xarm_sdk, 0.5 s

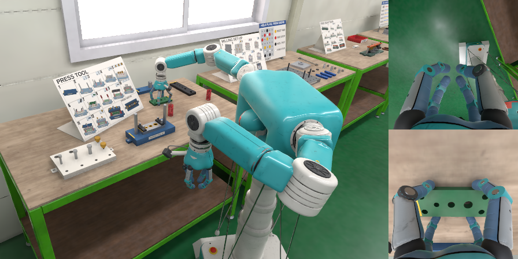R 411 -651 12, 0 0 -100, 95 -30 0, 81, tips 0 -49 123, 49 0 123, 0 46 123, -45 0 123. L 401 291 215, 1 0 -100, 65 -76 1, 19, tips 0 16 123, 16 0 123, 0 -16 123, -16 0 123. Base. Camera 573 925 801, -20 -83 -53, -98 19 7
right.set_servo_cartesian([410.9, -650.6, 12.5, -179.9, 0.2, 72.3])
right.set_gripper_position(546)
right.move_thumb(0.0, -48.8, 123.3)
right.move_index(49.1, 0.0, 123.1)
right.move_middle(0.0, 45.6, 123.0)
right.move_ring(-45.0, 0.0, 123.3)
left.set_servo_cartesian([401.3, 290.9, 214.8, 179.6, -0.3, 40.8])
left.set_gripper_position(125)
left.move_thumb(0.0, 15.9, 123.1)
left.move_index(16.1, 0.0, 123.2)
left.move_middle(0.0, -16.1, 123.3)
left.move_ring(-15.7, 0.0, 122.9)
base.move(0.0, 0.0, 0.0)

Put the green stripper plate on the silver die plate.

right.set_servo_cartesian([410.5, -650.7, 26.7, -179.9, 0.2, 72.3])
right.set_gripper_position(408)
right.move_thumb(0.0, -15.7, 114.9)
right.move_index(0.2, 0.0, 105.9)
right.move_middle(0.0, -0.1, 104.9)
right.move_ring(0.2, 0.0, 105.0)
left.set_servo_cartesian([401.6, 291.0, 214.7, 179.6, -0.3, 40.8])
left.set_gripper_position(123)
left.move_thumb(0.0, 15.0, 123.1)
left.move_index(16.1, 0.0, 123.1)
left.move_ring(-15.8, 0.0, 122.9)
